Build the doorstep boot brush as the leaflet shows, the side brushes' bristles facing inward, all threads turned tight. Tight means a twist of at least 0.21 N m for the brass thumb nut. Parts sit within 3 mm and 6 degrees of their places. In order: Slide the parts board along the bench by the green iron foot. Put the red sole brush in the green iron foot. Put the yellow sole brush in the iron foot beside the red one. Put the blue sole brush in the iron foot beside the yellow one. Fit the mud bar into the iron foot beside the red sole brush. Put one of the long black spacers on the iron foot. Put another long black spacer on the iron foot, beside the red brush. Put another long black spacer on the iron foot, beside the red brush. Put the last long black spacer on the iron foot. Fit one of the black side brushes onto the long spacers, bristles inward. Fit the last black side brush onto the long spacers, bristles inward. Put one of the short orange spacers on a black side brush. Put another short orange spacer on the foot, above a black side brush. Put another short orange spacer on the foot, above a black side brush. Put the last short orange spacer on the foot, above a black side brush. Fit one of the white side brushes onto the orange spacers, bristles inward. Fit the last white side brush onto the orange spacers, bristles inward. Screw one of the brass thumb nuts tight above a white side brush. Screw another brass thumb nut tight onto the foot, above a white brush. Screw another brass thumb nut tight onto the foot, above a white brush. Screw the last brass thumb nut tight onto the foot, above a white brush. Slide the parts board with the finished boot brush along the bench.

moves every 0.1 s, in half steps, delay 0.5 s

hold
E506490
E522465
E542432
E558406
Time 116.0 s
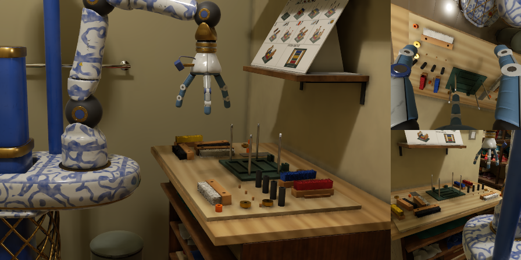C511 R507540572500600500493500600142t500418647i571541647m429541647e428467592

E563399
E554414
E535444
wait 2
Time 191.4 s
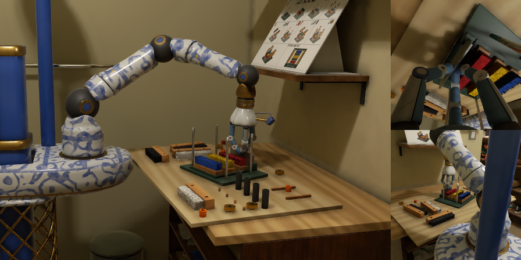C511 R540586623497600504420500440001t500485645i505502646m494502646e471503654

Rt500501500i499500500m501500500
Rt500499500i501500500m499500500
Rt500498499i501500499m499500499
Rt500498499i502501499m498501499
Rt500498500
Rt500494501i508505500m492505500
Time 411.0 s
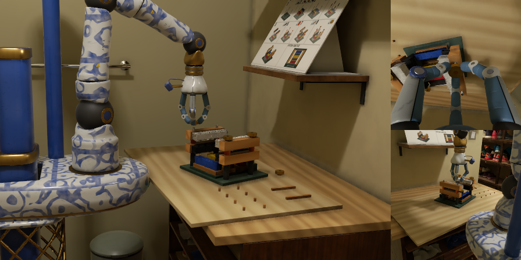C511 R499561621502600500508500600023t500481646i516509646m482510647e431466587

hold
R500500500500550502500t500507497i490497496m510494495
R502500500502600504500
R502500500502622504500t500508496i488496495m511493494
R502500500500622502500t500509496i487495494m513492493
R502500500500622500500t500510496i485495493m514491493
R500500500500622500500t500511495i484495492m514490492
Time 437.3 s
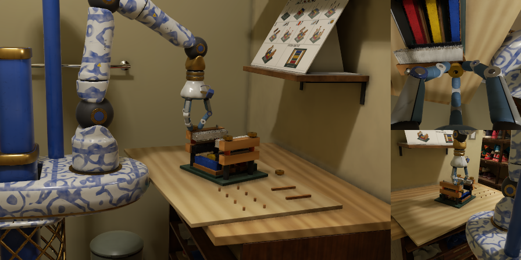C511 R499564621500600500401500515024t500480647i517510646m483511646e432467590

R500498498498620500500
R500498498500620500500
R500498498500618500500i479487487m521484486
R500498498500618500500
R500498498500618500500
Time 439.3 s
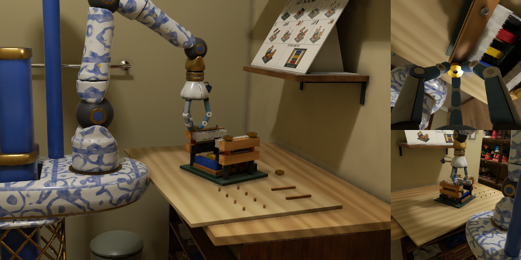C511 R499564621500600500528500404022t500480646i517509646m484510646e432467590

R500498500500578500500
R500498500500544500500
R500498500500516500500
hold
hold
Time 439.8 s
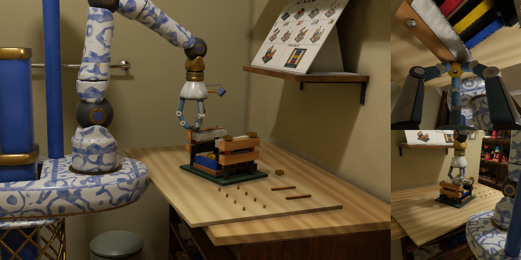C511 R499565621500600500433500425022t500480646i516509646m484510646e432467590

R500498500500494500500t500509496i489493494m510491494
R500498500500480500500t500499500i499500500m501500500
R500498500500446500500i501500500m499501500
R500498500500410500500t500499500i501500500m499501500
R500500500500390500500t500499500i502500500m499501500
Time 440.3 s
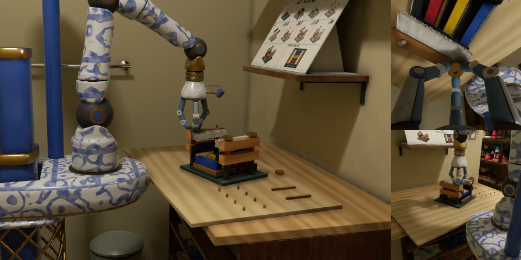C511 R499565621500600500420500440022t500480646i516509646m484510646e432467590

R500500500500386500500t500498500i502501500m499502500
R500500500500388500500t500498499m499502499
R500500500500388500500t500499499
R500500500500388500500m499500500
R500498500500386502500i501501500m498500501
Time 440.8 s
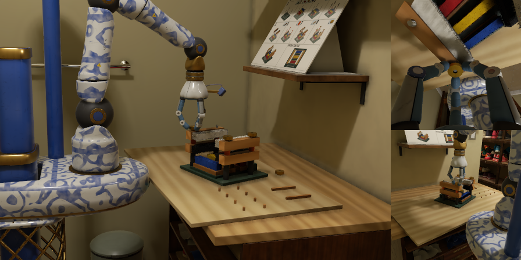C511 R499564621500600500465500406028t500477647i518510646m481510647e432467590

R500498500500386502500t500499501i502501500
R500500500500388500500t500501501i501500500m500500501
R500500500502388500500t500502499i495497498m504498498
R500500500502394500500t500508497i488493496m512494495
R500500498500432500500t500500501i500501500m500501500
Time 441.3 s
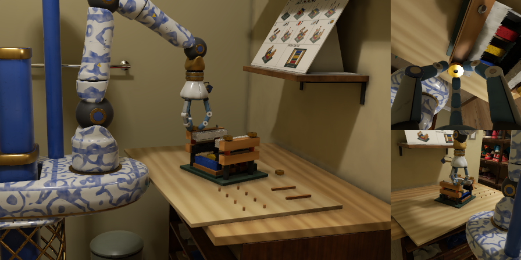C511 R499564621500600500553500415031t500476646i520511646m480512646e432467590

R498500498500474500500i503501501m497502501
R498500500i504501502m496503502
R500500500t500499500i503499501m498501501
Rt500504499m502499500
R500500500500504500500t500506500i500500499m505497500
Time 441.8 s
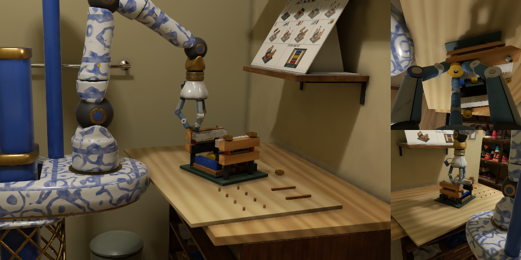C511 R499564621500600500600500499026t500479645i517512646m482510645e432467590

R500500500500512500500
R500500500500540500500t500499500m504497500
R502500500500568500500t500505497i494497498m505497497
R502502502500582500500t500513494i485492494m513491492
R500500502500584500500t500520490i478487488m520486486
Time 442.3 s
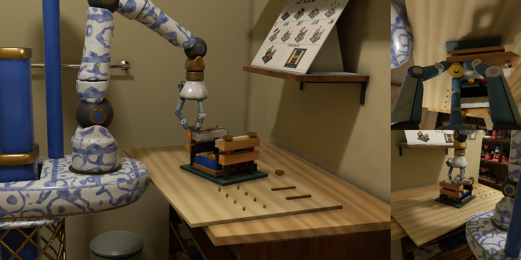C511 R499564621500600500600500500029t500480647i522512647m481511647e432467590

R502500502500572500500t500521490i479488488m521485486
R502500502500556500500
R502500502500532500500i480488488
Rt500519490i480487488
hold
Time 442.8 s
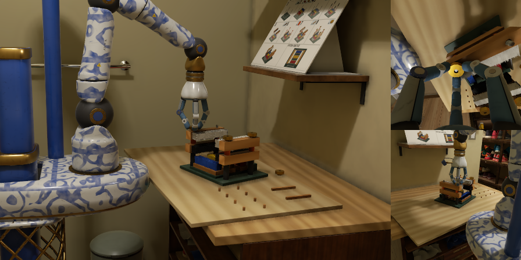C511 R499565621500600500584500446023t500481646i518511645m485511646e432467590

hold
R504498502498544500500
R504498502498588500500m520484487
R504500502500608498500
R504500500500602498500
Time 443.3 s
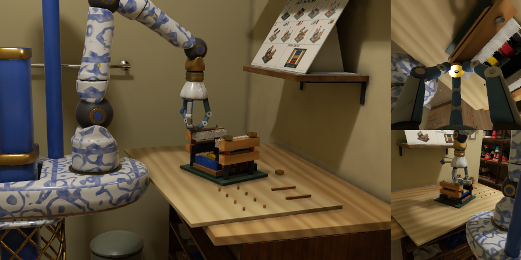C511 R499565621499600500567501426022t500482646i518510645m485510646e433467590

R504498500500566498500
R504498500500526500500
Ri478489487m518484487
hold
R504500500500506498500
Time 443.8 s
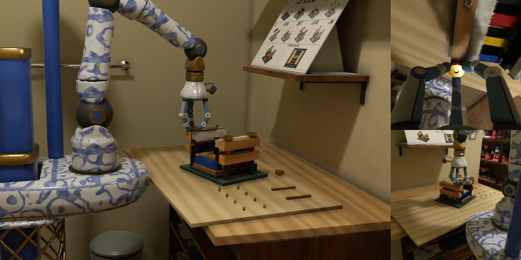C511 R499565621499600500507500400022t500481646i519509645m485510646e433467590

R504500500500536498500i477490487m517483487
R504498500498566500500
R504500498498584500500
R504500498500582500500i476491487m516483488
R504498497500554500500
